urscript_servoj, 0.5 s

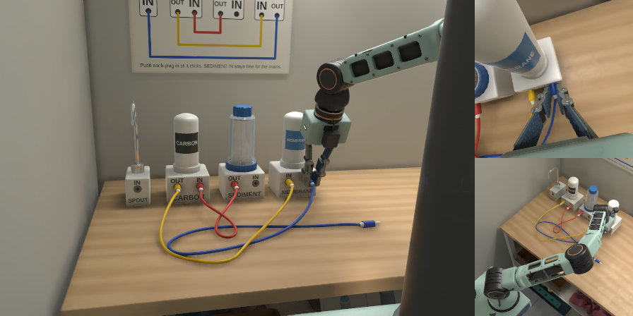R joints 47 66 66 82 -74 52 31, 703 -107 61, 37 -1 -93, 1 -100 1, 14. Torso joints 332. Camera -205 260 382, 94 -18 -27, -18 -98 2
servoj([0.8165, 1.1573, 1.1443, 1.4359, -1.2849, 0.9123, 0.5335])
rq_move(230)
set_torso([0.332])

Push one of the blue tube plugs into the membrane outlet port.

servoj([0.8180, 1.1522, 1.1423, 1.4431, -1.2860, 0.9116, 0.5475])
rq_move(189)
